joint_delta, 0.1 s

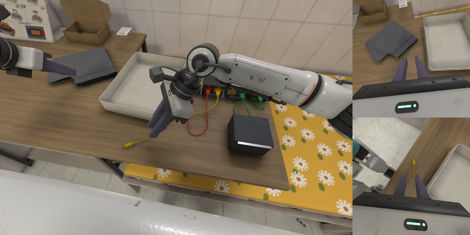R joints 77 11 -84 90 -82 69 -39, 369 132 81, -25 47 -85, 91 40 -4, 28. L joints 64 96 -65 117 -105 51 27, 492 461 161, 64 0 -77, 0 -100 0, 28. Torso joints 331. Base. Head 11 54. Camera 141 14 490, 57 11 -81, 19 -98 0

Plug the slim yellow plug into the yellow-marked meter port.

R474445497439503489429500 L500498500501496503504500 B500500500
